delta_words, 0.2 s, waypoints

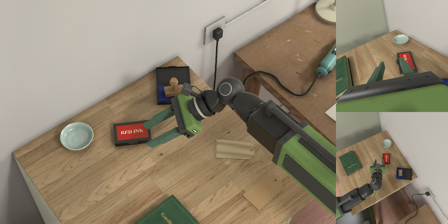R -58 1281 825, -82 55 -15, -21 -4 98, 50. Camera 1359, -1 82 57, 100 1 0

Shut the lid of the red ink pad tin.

R right 6 up 9 near 3 tipleft 2 open 20
